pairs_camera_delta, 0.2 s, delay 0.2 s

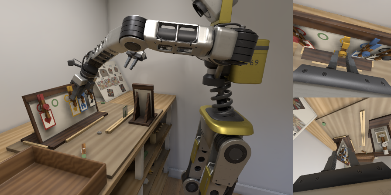R -115 -195 1161, -46 86 -20, 84 36 -40, 34. L -328 -5 848, -55 74 39, 33 -24 92, 24. Base. Camera 406, 2 -96 -27

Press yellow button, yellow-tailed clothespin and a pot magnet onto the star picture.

L: position x=-13 y=+2 z=+6 rotation rx=-1.2 ry=+0.2 rz=-1.2 grip=-1 | base forward=+0 left=+0 turn_left=+0.0
